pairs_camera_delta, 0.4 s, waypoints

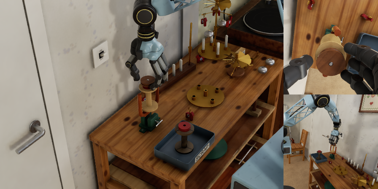R 23 -60 1759, 4 80 60, 91 22 -36, 68, tips 0 -47 176, 30 33 179, 0 45 178, -30 33 178. Camera 1223, -4 -80 -59

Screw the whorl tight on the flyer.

position x=+0 y=+1 z=+0 rotation rx=+0.0 ry=+0.4 rz=+0.2 grip=-20 thumb thumb_x=+0 thumb_y=+14 thumb_z=+0 index index_x=+0 index_y=-8 index_z=+1 middle middle_x=+0 middle_y=-10 middle_z=+0 ring ring_x=+0 ring_y=-7 ring_z=+1
